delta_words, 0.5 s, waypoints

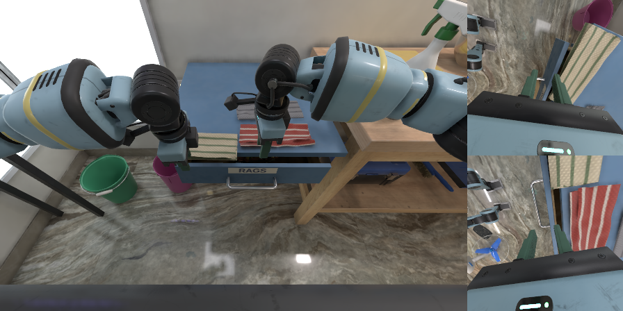R 78 370 317, 0 100 1, -6 -1 100, 35. L -122 373 277, -1 99 13, -6 -13 99, 30. Base. Head 0 52. Camera 571, 0 79 62, 100 0 0

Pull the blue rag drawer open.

R right 134 up 8 away 39 cw 3 L right 117 down 56 near 13 tipaway 5 cw 3 B500500500
